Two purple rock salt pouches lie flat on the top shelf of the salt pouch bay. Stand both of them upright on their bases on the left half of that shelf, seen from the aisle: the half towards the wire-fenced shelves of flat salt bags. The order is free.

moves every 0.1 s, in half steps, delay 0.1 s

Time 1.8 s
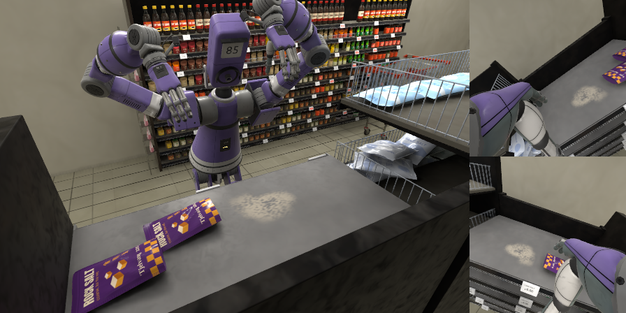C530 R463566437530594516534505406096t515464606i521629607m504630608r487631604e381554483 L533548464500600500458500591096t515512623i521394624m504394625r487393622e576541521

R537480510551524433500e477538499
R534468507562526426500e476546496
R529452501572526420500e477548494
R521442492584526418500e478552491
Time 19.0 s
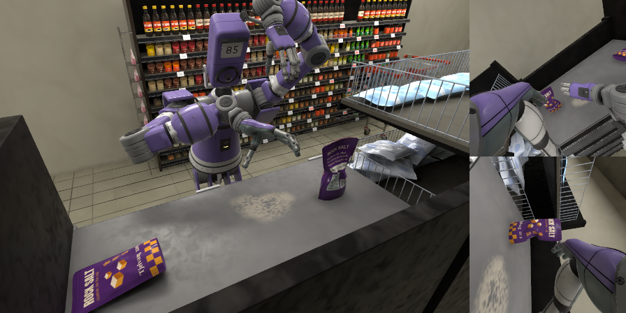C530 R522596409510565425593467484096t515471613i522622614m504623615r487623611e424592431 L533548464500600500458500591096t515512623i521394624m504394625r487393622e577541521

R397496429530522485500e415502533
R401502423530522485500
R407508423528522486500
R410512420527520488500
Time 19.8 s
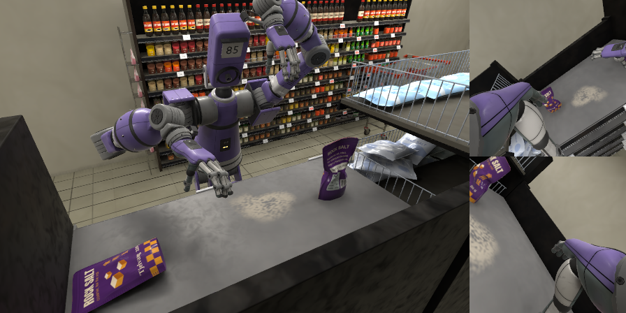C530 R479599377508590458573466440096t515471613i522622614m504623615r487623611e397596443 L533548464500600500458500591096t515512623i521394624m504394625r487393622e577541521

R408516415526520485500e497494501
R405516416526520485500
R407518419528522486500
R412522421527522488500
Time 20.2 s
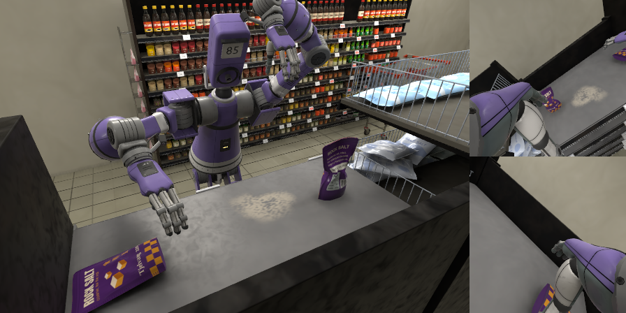C530 R459603360513596476559473424096t515471613i522622614m504623615r487623611e397595443 L534548464500600500458500591096t515512623i521394624m504394625r487393622e576541520

R423532433525520489500
R439540449523518488500
R457540465518516491500
R471534478512512495500
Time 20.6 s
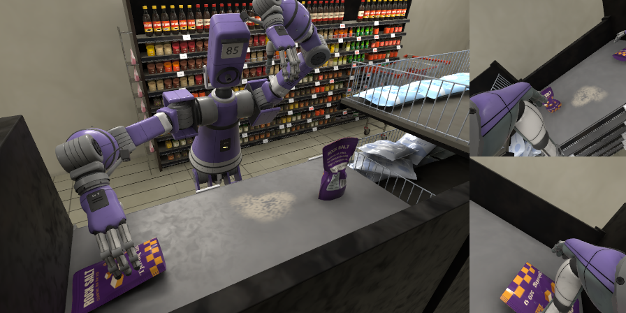C530 R442610346521597493545484412096t515471613i522622614m504623615r487623611e406594437 L533548464500600500458500591096t515512623i521394624m504394625r487393622e576541521

R487518489506506500500
R495506496502502501500
hold
hold
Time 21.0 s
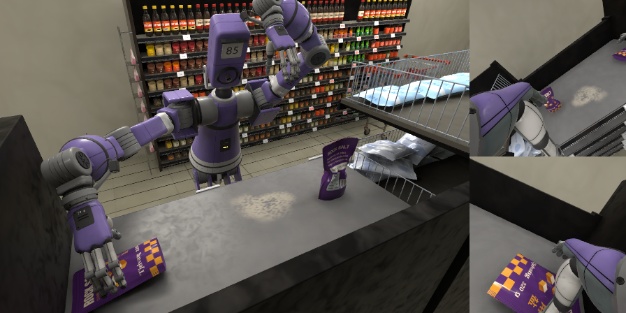C530 R438614344524597498540489409096t515471613i522622614m504623615r487623611e410593435 L533548464500600500458500591096t515512623i521394624m504394625r487393622e576541521

R499516497504500499500
R499532497511500499500
R499538497511500499500
R499536497508500501500
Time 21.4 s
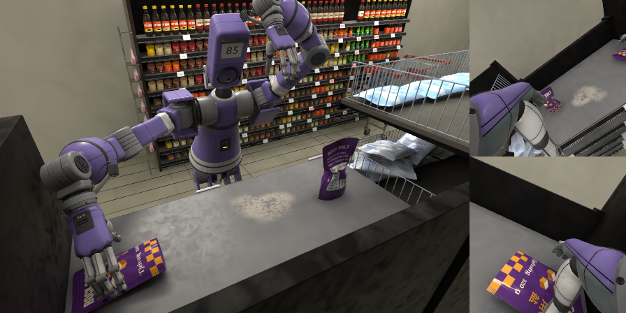C530 R438618343524597502540492409096t515471613i522622614m504623615r487623611e412594434 L533548464500600500458500591096t515512623i521394624m504394625r487393622e576541520

R500530500506500502500
R500520500
R500510500
R500504500
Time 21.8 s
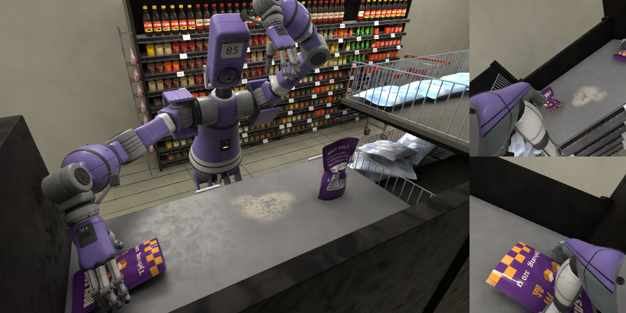C530 R438624343523597506540496409096t515471613i522622614m504623615r487623611e414595433 L533548464500600500458500591096t515512623i521394624m504394625r487393622e576541520

hold
hold
Rt500503502i500496503m500498502r500497502
Rt500507504i500491506m500492506r500491506
Rt500512507i500487508m500488508r500488508
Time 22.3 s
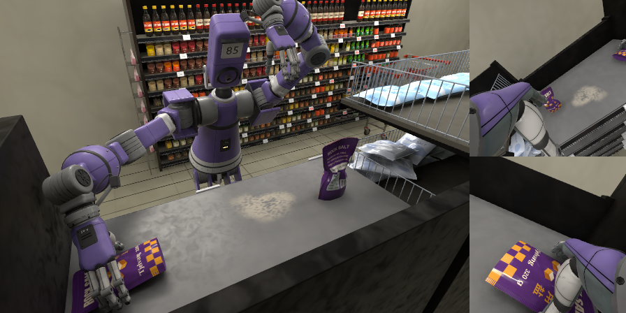C530 R438625343523597506540496409096t515472614i522622614m504622615r488622612e414596433 L533548464500600500458500591096t515512623i521394624m504394625r487393622e576541520

Ri500487508m500488508r500488507
Ri500489506m500488505r500488505
Rt500503502i499487503m500488502r500489502
Rt500505503i500488502m500488501r500490501
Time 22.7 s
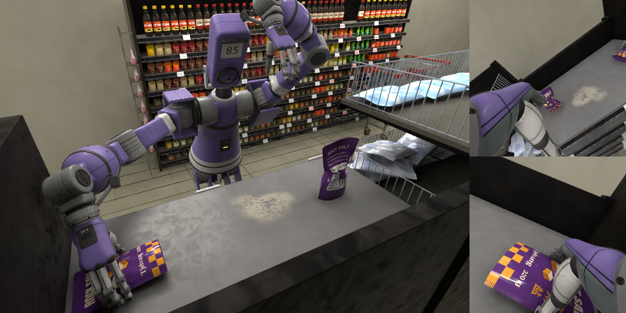C530 R438625343523597506540496409096t515483621i521607624m504608624r488607621e414596434 L533548464500600500458500591096t515512623i521394624m504394625r487393622e576541520

Rt500508503i500490500m500489500r500488500
Rt500513503i500489500m499487501r500487500
Rt500515502i500487500m499487500r500487500
Rt500503501i500488500m499487500r500488501
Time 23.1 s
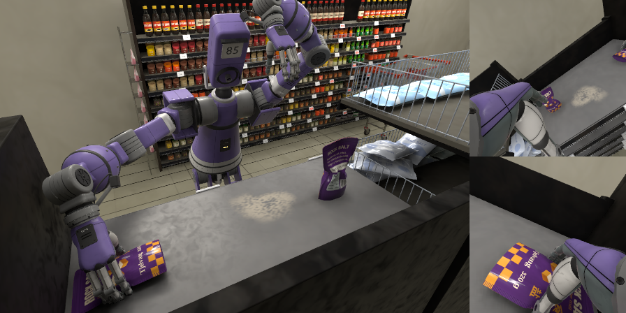C530 R438624343523597505540495409093t515487622i521594625m505596625r487595621e414596434 L533548464500600500458500591096t515512623i521394624m504394625r487393622e576541520

Ri500493500m500494500r500494501
Ri500494501m500495501r500495500
Rt499514503i500495500m500498500r500493500
Rt500532504i500486499m500493499r500492500
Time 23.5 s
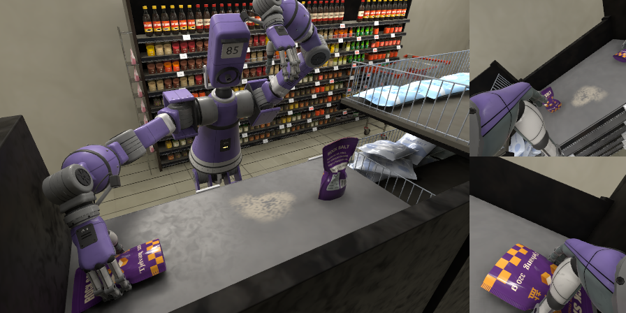C530 R438624343523597505540495409084t516487622i521586625m504587625r487588622e414596434 L534548464500600500458500591096t515512623i521394624m504394625r487393622e576541520

Rt501549500i500477497m500488498
Rt502551496i500475496m500487498r500493500
Rt501547492i500479495m500488498r500493500
Rt501539490i500480495m500489498r500492500
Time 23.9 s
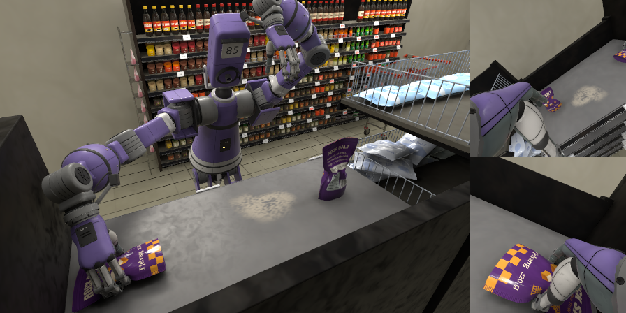C530 R438624344523597506540496409051t517510626i521574625m504578624r487583622e414595433 L533548465500600500458500591096t515512623i521394624m504394625r487393622e576541521

Rt501533488i499476494m500484498r500488500
Rt501519493i499480496m500487499r500484500
R499498502497498501500t500508497i500486498m500491500r500483500
R501490504492494504500t500501500i501491499r500485500
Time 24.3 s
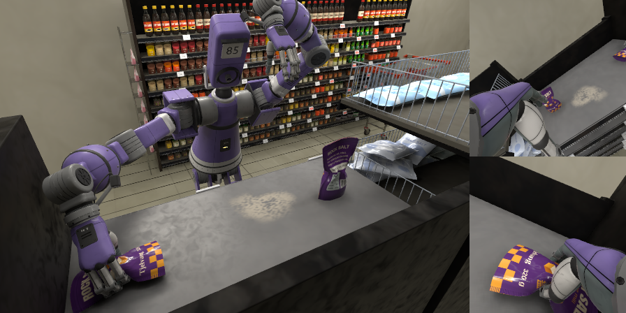C530 R438624343523597505540495409019t516531622i520564624m504565623r488574622e414595434 L534548464500600500458500591096t515512623i521394624m504394625r487393622e576541520

R504478506485488506500t500501501i501493500m500497501r500489500
R510464508480484508500t500502501m500498501r500494499
R519454513475482511500t499505499i500494499e467496519
R529448520470478513500t499507499r500496498e462496521
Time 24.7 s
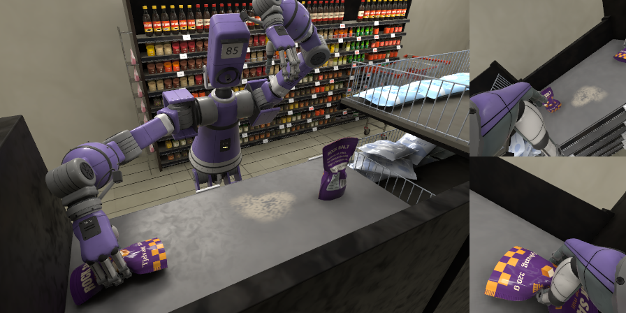C530 R439620344518598497548489413030t516518625i521564626m504563625r487562623e409596436 L533548464500600500458500591096t515512623i521394624m504394625r487393622e576541521

R549442531466476514500t500507499r500497499e459496522
R567442539465474516500t500507500i500494499r500498499
R580440545463472515500
R585440549463472515500t500508500i500495499m500499500
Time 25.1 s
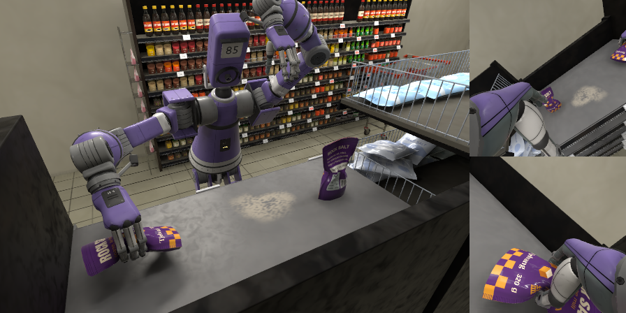C530 R448609349509596475564475427034t516514625i521564626m504562625r487561622e401596440 L533548464500600500458500591096t515512623i521394624m504394625r487393622e576541521

R586446551463472515500t500509499r501499500
R588452552463472515500
R590466553465474516500t499509499
R593482551465474516500i499495499r500498499e508498494
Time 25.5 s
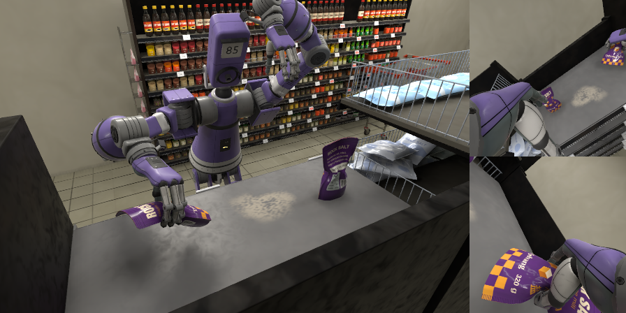C530 R467597359505587450580467451036t516512625i522564626m504562626r488562622e399596441 L533548464500600500458500591096t515512623i521394624m504394625r487393622e576541521

R596490553465472516500
R596492554463472515500
R598494555463472515500t499508500r500499500
R594498554465474516500
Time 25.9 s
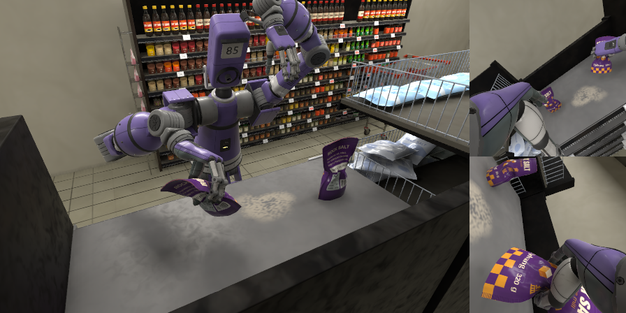C530 R488593369507571430592468477036t516512625i521565626m504562626r488562622e402596439 L533548464500600500458500591096t515512623i521394624m504394625r487393622e576541521

R596502554463474517500
R596508554463472517500r500498499e540504481
R596514553465472518500
R593516551465474516500
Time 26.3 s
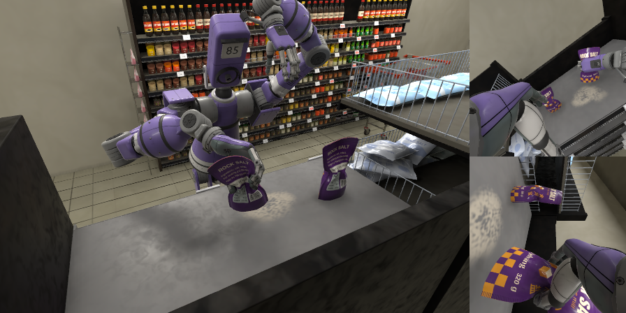C530 R509593380515550415597477504037t516511625i521565626m504562626r487562622e410598435 L533548464500600500458500591096t515512623i521394624m504394625r487393622e576541521

R582522546468476513500r500499500
R573522541471478512500
R553522530477484512500
R543522524482486509500
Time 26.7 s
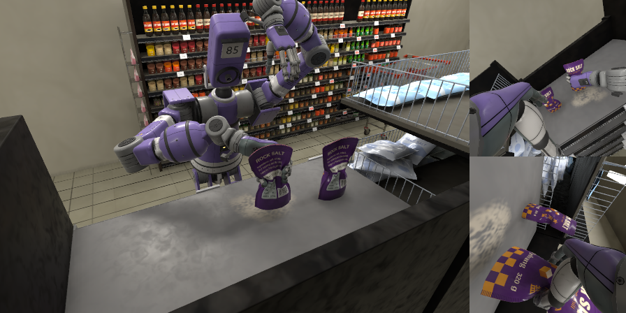C530 R528597390526531409596492525037t516512625i521565626m504562626r487563622e420601431 L534548464500600500458500591096t515512623i521394624m504394625r487393622e576541521

R527520515488490505500
R516518509492494504500
hold
R501502503
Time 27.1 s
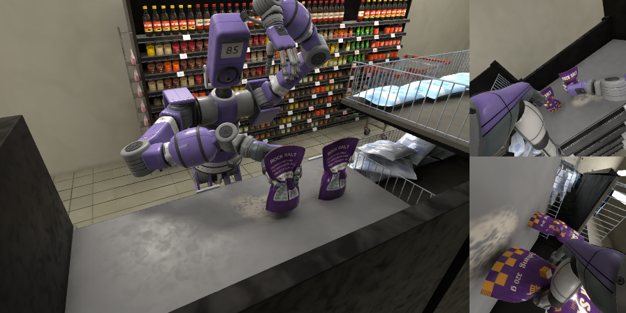C530 R535601393532523408594500533037t516512625i521565626m504562626r487563622e424604431 L534548464500600500458500591096t515512623i521394624m504394625r487393622e576541521

hold
hold
R500498500
hold
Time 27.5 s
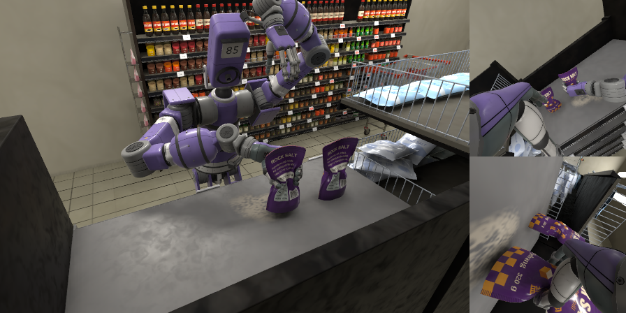C530 R535601394532523408594500533037t516512625i521565626m504562626r487563622e425604431 L533548464500600500458500591096t515512623i521394624m504394625r487393622e576541521

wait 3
R500500500
R500506500
R500510500
R499510502
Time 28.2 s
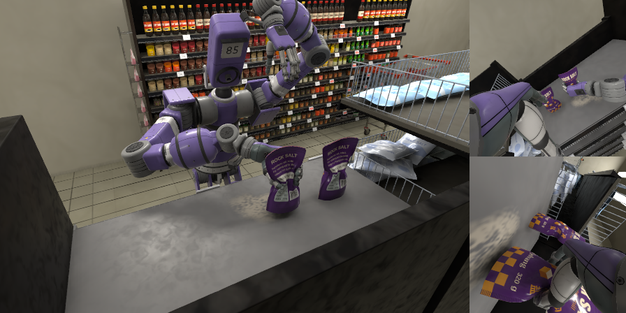C530 R535602393532523408594500533037t516512625i521565626m504562626r487563622e425604431 L533548464500600500458500591096t515512623i521394624m504394625r487393622e576541521

R499510502
R500510500
R500510500
R500510500
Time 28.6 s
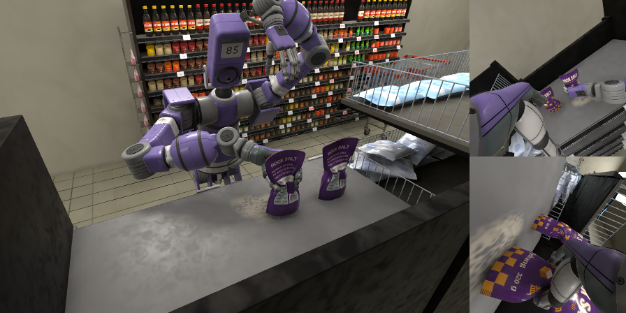C530 R535604394532523408594500533037t516512625i521565626m504562626r487563622e424606431 L533548464500600500458500591096t515512623i521394624m504394625r487393622e576541521

R499510502
R499512502
R500512500e497500501
R500496500e500498500
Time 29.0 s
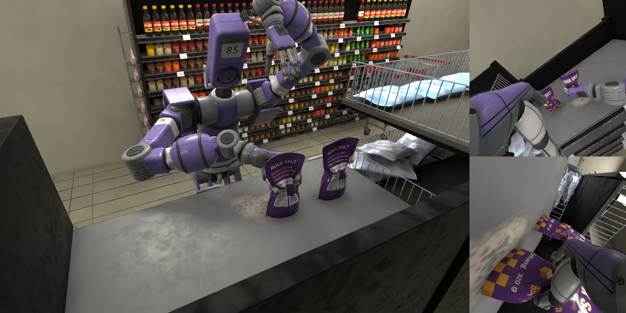C530 R535607394532523408594500533036t516512625i521565626m504562626r487563622e424607431 L533548464500600500458500591096t515512623i521394624m504394625r487393622e576541521

Re503498499
hold
hold
hold
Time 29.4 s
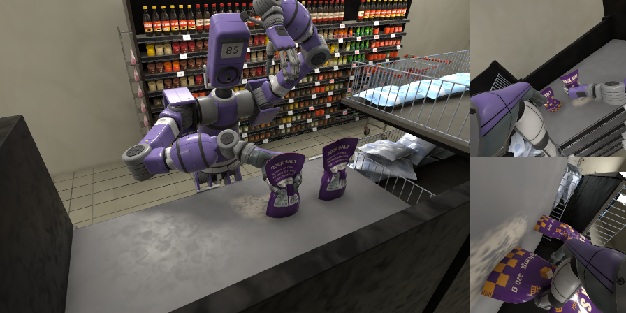C530 R535606394532523408594500533036t515512625i521565626m504562626r487563622e424607431 L534548464500600500458500591096t515512623i521394624m504394625r487393622e577541521

hold
hold
Rt499505500i500499500m500504501r500502500
R500500500498500499500t499487500i501522500m500526501r499524501
Rt499469494i500544494m500547495r500549494
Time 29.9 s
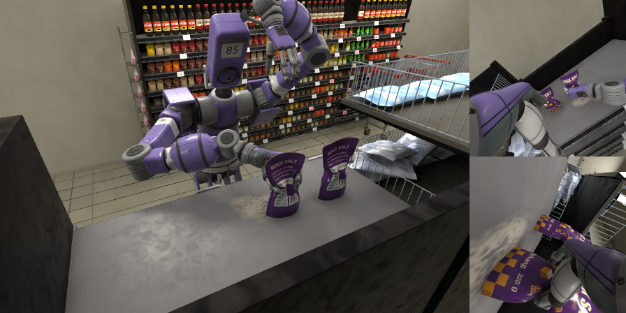C530 R535606394532523408594500533037t515512625i521565627m504563626r487564622e424607431 L533548464500600500458500591096t515512623i521394624m504394625r487393622e576541521

Rt499464489i500550487m500551488r501548490
Rt498474489
Rt498487493i500516492m500516493r501514494
Rt501496497r500508496
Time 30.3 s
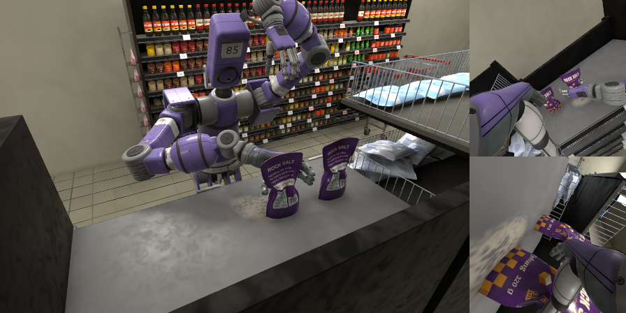C530 R535606394532522408594500533096t514475616i521618617m504618617r487616615e424607431 L533548464500600500458500591096t515512623i521394624m504394625r487393622e576541521

hold
R497496510
R489490528
R481480546
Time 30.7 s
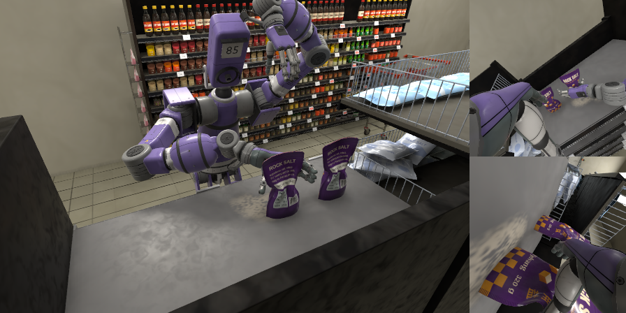C530 R535606394532522408594500533096t515472613i521622614m504623615r488623611e424607431 L533548464500600500458500591096t515512623i521394624m504394625r487393622e576541521

R472472560502502501500
R457464560504504499500
R441454544509508497500
R429446523515512494500
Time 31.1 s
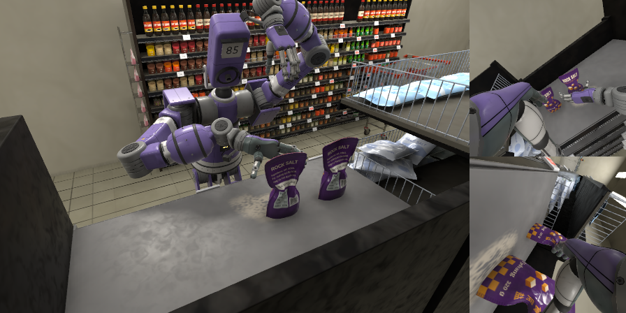C530 R529600406531523408595499532096t515472613i521622614m504623615r488624611e420605432 L534548464500600500458500591096t515512623i521394624m504394625r487393622e576541521

R422444508516514495500
R423448498515514494500
R432452495515514494500
R447462495512512495500e464472520
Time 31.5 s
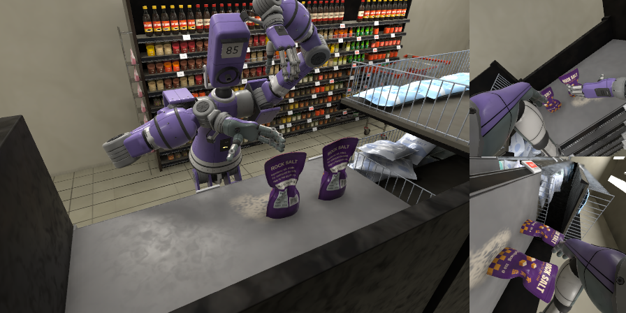C530 R512589409524531408597492523096t515472613i521622614m504623615r488624611e408598436 L533548464500600500458500591096t515512623i521394624m504394625r487393622e576541521

R461470498509508497500
R475482498505504497500
R490494499
R496498499500502500500
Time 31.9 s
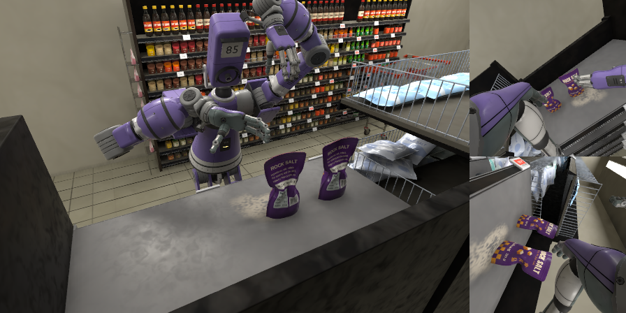C530 R503583409520537409598488516096t515472613i521622614m504623615r488624611e402594440 L533548464500600500458500591096t515512623i521394624m504394625r487393622e577541521

hold
hold
hold
hold
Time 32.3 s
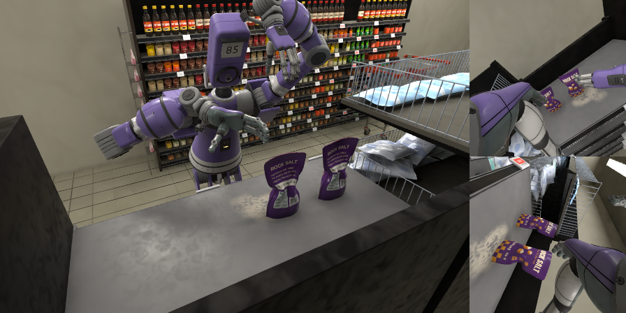C530 R502583408519537409598488515096t515472613i521622614m504623615r488624611e402594440 L534548464500600500458500591096t515512623i521394624m504394625r487393622e577541521

hold
hold
hold
hold
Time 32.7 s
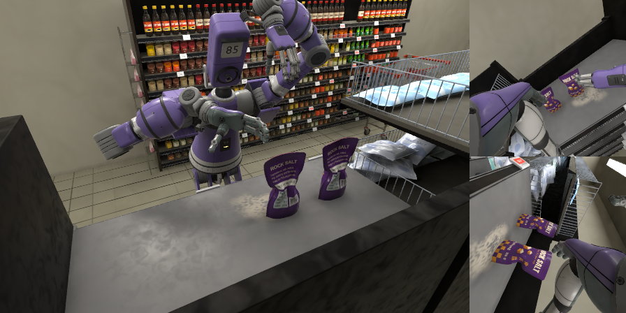C530 R502583408519537409598488515096t515472613i521622614m504623615r488624611e402594440 L533548464500600500458500591096t515512623i521394624m504394625r487393622e577541521

hold
hold
hold
hold
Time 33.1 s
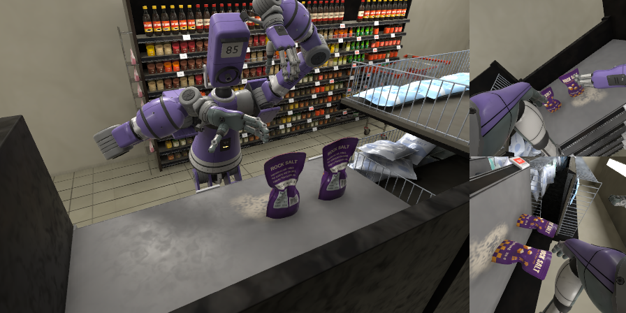C530 R502583408519537409598488515096t515472613i521622614m504623615r488624611e402594440 L533548464500600500458500591096t515512623i521394624m504394625r487393622e577541521

hold
hold
hold
hold
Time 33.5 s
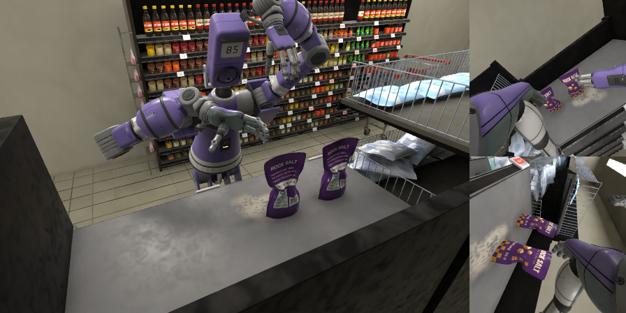C530 R502583408519537409598488515096t515472613i521622614m504623615r488624611e402594440 L533548464500600500458500591096t515512623i521394624m504394625r487393622e577541521

done
